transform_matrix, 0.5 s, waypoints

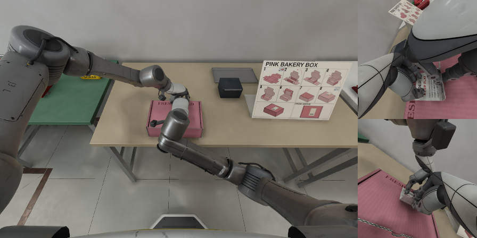R 601 -2 123, 37 -7 -93, 92 -13 37, 0, tips 17 44 134, 26 54 136, 7 57 134, -11 46 60. L 670 -4 101, 3 -1 -100, -40 92 -2, 27, tips 15 -29 134, 26 -72 135, 6 -72 135, -11 -43 71. Base. Head 0 52. Camera 130 1 679, 61 0 -79, 0 -100 0
right matrix: 0.147 0.918 0.369 0.601 0.989 -0.130 -0.070 -0.002 -0.016 0.375 -0.927 0.123; gripper: 0.000; thumb: 0.017 0.044 0.134; index: 0.026 0.054 0.136; middle: 0.007 0.057 0.134; ring: -0.011 0.046 0.060
left matrix: -0.917 -0.398 0.026 0.670 -0.398 0.917 -0.007 -0.004 -0.021 -0.017 -1.000 0.101; gripper: 0.027; thumb: 0.015 -0.029 0.134; index: 0.026 -0.072 0.135; middle: 0.006 -0.072 0.135; ring: -0.011 -0.043 0.071
base: 0.000 0.000 0.000
head: 0.000 0.906

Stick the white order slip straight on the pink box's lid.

right matrix: 0.144 0.919 0.366 0.601 0.989 -0.128 -0.069 -0.002 -0.016 0.372 -0.928 0.123; thumb: 0.017 0.044 0.133; index: 0.026 0.055 0.136; middle: 0.007 0.056 0.134; ring: -0.011 0.046 0.061
left matrix: -0.914 -0.405 0.025 0.670 -0.406 0.914 -0.008 -0.004 -0.020 -0.018 -1.000 0.097; gripper: 0.011; thumb: 0.016 -0.040 0.132; index: 0.025 -0.068 0.134; middle: 0.006 -0.067 0.133; ring: -0.011 -0.043 0.068
